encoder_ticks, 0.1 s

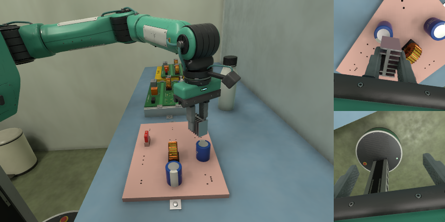R joints 111 53 -81 132 -63 100 -97, 380 -198 284, 0 0 -100, 0 -100 0, 110. L joints 95 20 -99 69 -83 85 -3, 718 101 118, 0 0 -100, -78 -63 0, 25. Torso joints 722. Base. Camera 730 -316 380, -19 86 -47, 98 18 -7
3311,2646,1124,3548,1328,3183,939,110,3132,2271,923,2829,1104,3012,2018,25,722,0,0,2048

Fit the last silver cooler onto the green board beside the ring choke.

3311,2646,1124,3548,1328,3183,939,110,3151,2362,915,2921,1105,3014,2255,0,722,0,0,2048
